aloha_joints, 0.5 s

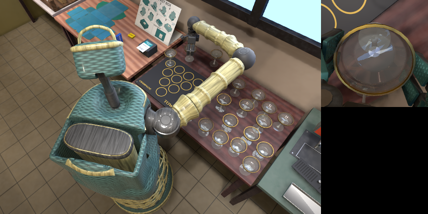R joints 104 42 68 88 101 78 -51, 840 -250 158, 1 1 -100, 100 6 1, 90. Torso joints 567. Base. Camera -377 -320 1279, 51 14 -85, 21 -98 -3
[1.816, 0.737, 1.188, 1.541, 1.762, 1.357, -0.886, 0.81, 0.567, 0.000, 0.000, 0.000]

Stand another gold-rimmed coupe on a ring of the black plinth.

[1.851, 0.745, 1.160, 1.757, 1.744, 1.325, -0.498, 0.72, 0.567, 0.000, 0.000, 0.000]
